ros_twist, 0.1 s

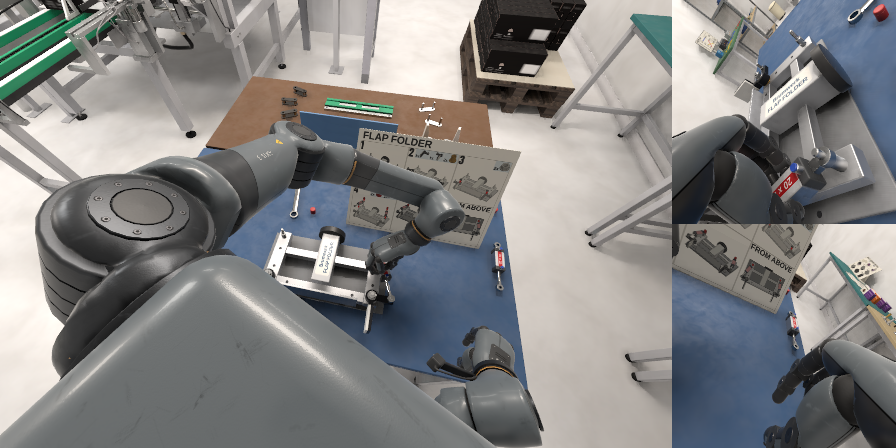R 322 -143 128, 0 -1 -100, 100 -8 0, 12, tips 17 27 124, 25 66 125, 6 44 74, -13 40 67. L 408 104 78, -19 -14 -97, 69 -73 -3, 20, tips 17 -28 123, 25 -64 125, 6 -64 125, -14 -43 56. Base. Head 36 58. Camera 106 40 745, 43 31 -85, 59 -81 0

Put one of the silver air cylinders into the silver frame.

right_twist: {linear: {x: 0.000, y: 0.000, z: 0.000}, angular: {x: 0.00, y: 0.00, z: 0.00}}
right_gripper: {position: 0.012}
right_thumb: {thumb_x: 0.000, thumb_y: 0.000, thumb_z: 0.000}
right_index: {index_x: 0.000, index_y: 0.000, index_z: 0.000}
right_middle: {middle_x: 0.000, middle_y: 0.000, middle_z: 0.000}
right_ring: {ring_x: 0.000, ring_y: 0.000, ring_z: 0.000}
left_twist: {linear: {x: 0.000, y: 0.000, z: 0.000}, angular: {x: 0.00, y: 0.00, z: 0.00}}
left_gripper: {position: 0.005}
left_thumb: {thumb_x: -0.015, thumb_y: 0.077, thumb_z: 0.049}
left_index: {index_x: 0.000, index_y: -0.035, index_z: 0.011}
left_middle: {middle_x: 0.000, middle_y: -0.027, middle_z: 0.019}
left_ring: {ring_x: 0.000, ring_y: 0.000, ring_z: 0.000}
cmd_vel: {linear: {x: 0.000, y: 0.000}, angular: {z: 0.00}}
head: {pan: 0.00, tilt: 0.00}
